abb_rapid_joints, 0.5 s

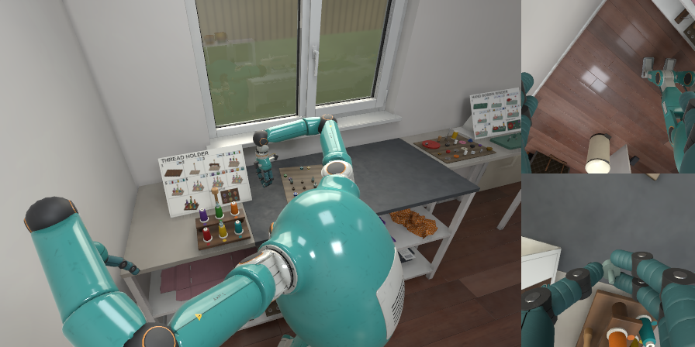R joints 101 86 -75 117 102 -86 -110, 432 -277 152, -2 1 -100, -96 28 3, 6, tips 0 -12 145, 12 10 147, -12 11 146. L joints 68 128 -30 101 -55 105 -79, 316 484 358, 0 0 -100, 0 -100 0, 126, tips 0 75 145, 12 -74 147, -12 -74 147. Torso joints 433. Base. Camera -195 528 892, 52 -65 -56, -80 -60 -6
T_ROB_R: MoveAbsJ [101.0,85.6,-74.9,116.7,102.0,-85.8,-109.7], vmax, fine, tool0;
T_ROB_R: g_MoveTo 5.8;
T_ROB_R: Set_thumb [0.0,-12.3,145.1];
T_ROB_R: Set_index [11.5,10.4,146.8];
T_ROB_R: Set_middle [-11.5,10.9,146.3];
T_ROB_L: MoveAbsJ [67.5,128.3,-29.8,101.4,-54.9,104.7,-79.2], vmax, fine, tool0;
T_ROB_L: g_MoveTo 126.1;
T_ROB_L: Set_thumb [0.0,75.1,145.5];
T_ROB_L: Set_index [11.5,-74.1,146.5];
T_ROB_L: Set_middle [-11.5,-74.1,146.5];
Set_torso [433.1];
Set_base [0.0,0.0,0.0];

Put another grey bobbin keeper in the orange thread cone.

T_ROB_R: MoveAbsJ [108.8,62.8,-73.4,105.3,103.5,-91.8,-107.1], vmax, fine, tool0;
T_ROB_R: g_MoveTo 0.0;
T_ROB_R: Set_thumb [0.0,-0.4,140.1];
T_ROB_R: Set_index [11.5,0.5,142.8];
T_ROB_R: Set_middle [-11.5,1.5,142.3];
T_ROB_L: MoveAbsJ [67.5,128.3,-30.0,101.4,-54.9,104.6,-79.3], vmax, fine, tool0;
Set_base [-0.1,-0.1,0.0];
